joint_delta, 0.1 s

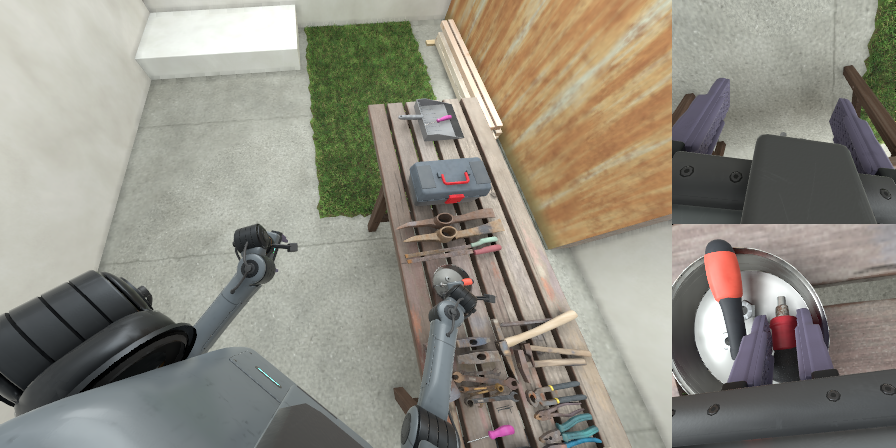R joints 5 4 -8 71 24 -55 -145, 512 -317 759, 34 -27 -90, -74 -67 -8, 24. L joints -30 2 -1 129 51 -95 60, 251 297 898, 9 -5 -99, 94 32 7, 94. Torso joints 552. Base. Camera 207 31 1660, 30 20 -93, 55 -84 0

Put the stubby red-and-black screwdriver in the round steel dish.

R498500499502501499500476 B500500500
